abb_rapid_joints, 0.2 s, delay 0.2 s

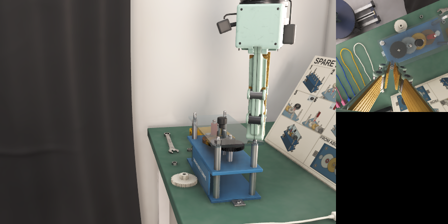R joints 54 42 98 0 39 -113, 507 -648 158, 0 0 -100, 86 -51 0, 12. Torso joints 202. Base. Camera -143 -348 370, 95 -17 -25, -18 -98 0
MoveAbsJ [53.6,42.3,98.2,0.0,39.4,-112.8], vmax, fine, tool0;
g_MoveTo 12.0;
Set_torso [202.0];
Set_base [0.0,0.0,0.0];

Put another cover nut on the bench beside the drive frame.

MoveAbsJ [53.7,41.4,97.9,0.1,40.7,-111.5], vmax, fine, tool0;
g_MoveTo 0.3;
Set_base [0.1,0.0,0.0];
